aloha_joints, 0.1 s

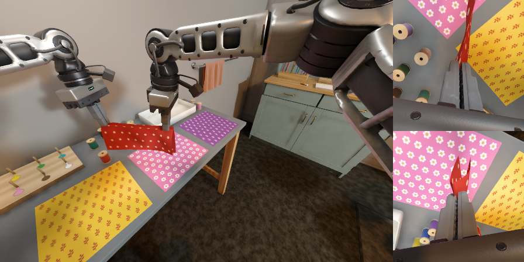R joints 117 6 -109 75 -58 77 -14, 472 35 193, 3 12 -99, -97 24 0, 2. L joints 109 40 -100 73 -70 94 -71, 525 238 192, -3 -11 -99, -97 24 0, 2. Torso joints 336. Base. Camera 126 -12 423, 79 -11 -60, -14 -99 0
[1.896, 0.695, -1.744, 1.266, -1.229, 1.648, -1.245, 0.02, 2.050, 0.108, -1.898, 1.304, -1.006, 1.343, -0.247, 0.02, 0.336, 0.000, 0.000, 0.000]

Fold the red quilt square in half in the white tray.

[1.897, 0.698, -1.744, 1.269, -1.230, 1.646, -1.245, 0.01, 2.051, 0.107, -1.899, 1.304, -1.006, 1.345, -0.245, 0.01, 0.336, 0.000, 0.000, -0.124]
